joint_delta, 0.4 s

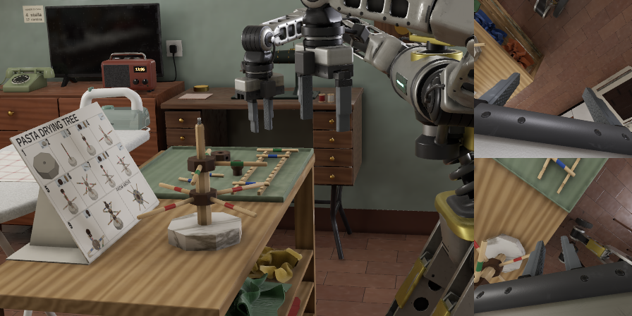R joints 123 50 -114 111 -71 87 111, 404 -221 1009, -1 -4 -100, -82 -57 3, 29. L joints 6 117 22 115 -53 101 -122, 300 345 1135, 0 -1 -100, -42 91 0, 110. Torso joints 380. Base. Camera 403 1635 1391, 3 -97 -24, -100 -2 -4

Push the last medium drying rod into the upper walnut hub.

R537714467528389546245500 L500500499501499499500500 B500500500
